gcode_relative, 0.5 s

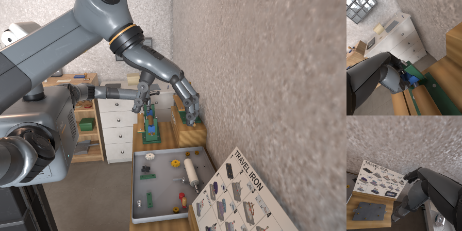R 412 -332 589, 0 0 -100, 91 -42 0, 96, tips 17 -13 122, 29 106 123, 6 107 125, -18 107 121. L 484 688 127, 1 -6 -100, -9 -99 6, 21, tips 16 -28 123, 25 -66 124, 6 -66 125, -14 -61 122. Base. Camera 339 -730 775, 20 88 -44, 97 -22 1

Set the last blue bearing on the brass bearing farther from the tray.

T2 G91 G1 X0.3 Y0.5 Z2.1 A0.1 B-0.1 C0.0 S22.9
T2 M100 (thumb) -0.4 9.5 2.0
T2 M100 (index) 0.9 -6.7 1.0
T2 M100 (middle) 0.0 -4.9 1.2
T2 M100 (ring) 0.0 -1.5 0.0
